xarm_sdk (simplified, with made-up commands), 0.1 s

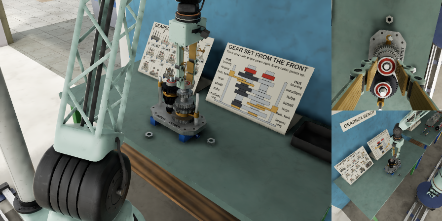R 659 274 244, 0 0 -100, -100 0 0, 45. Camera -160 -394 798, 61 57 -55, 69 -73 0
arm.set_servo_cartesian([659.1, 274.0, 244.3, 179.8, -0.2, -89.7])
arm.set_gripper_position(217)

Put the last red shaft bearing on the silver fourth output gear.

arm.set_servo_cartesian([658.9, 274.2, 232.8, 180.0, -0.1, -89.7])
arm.set_gripper_position(173)
